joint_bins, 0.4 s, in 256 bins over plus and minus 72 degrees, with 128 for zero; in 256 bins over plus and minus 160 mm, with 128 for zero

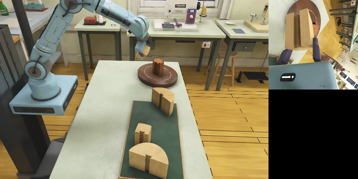R joints -5 30 4 89 27 58 -7, 635 184 1099, 21 59 -78, 36 70 62, 57. Torso joints 530. Base. Camera 619 -940 1558, -4 82 -57, 100 5 0

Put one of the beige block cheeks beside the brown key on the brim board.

111 141 123 100 97 122 117 170 128 128 128 128
